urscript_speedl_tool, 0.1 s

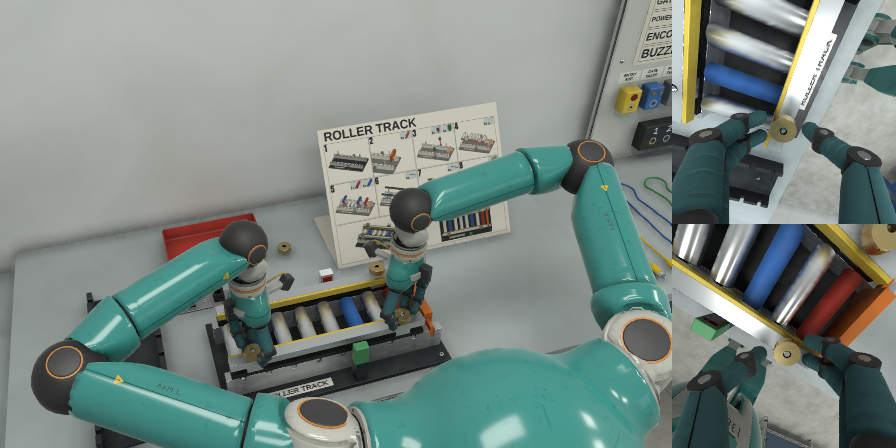R 122 892 870, -1 100 0, 56 1 83, 39, tips 0 -28 145, 12 30 147, -12 28 147. L -136 892 786, -1 100 1, 57 1 -82, 38, tips 0 29 145, 12 -26 147, -12 -26 146. Base. Camera 1003, 0 62 78, 100 0 0

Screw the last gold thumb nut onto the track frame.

speedl(in_tool([0.000, 0.000, 0.000, 0.00, 0.00, 0.00]), a=5) # right
rq_move(177) # right
set_thumb([0.000, 0.000, 0.000]) # right
set_index([0.000, 0.000, 0.000]) # right
set_middle([0.000, 0.000, 0.000]) # right
speedl(in_tool([0.000, 0.000, 0.000, 0.00, 0.00, 0.00]), a=5) # left
rq_move(178) # left
set_thumb([0.000, 0.000, 0.000]) # left
set_index([0.000, 0.000, 0.000]) # left
set_middle([0.000, 0.000, 0.000]) # left
set_base([0.000, 0.000, 0.00])
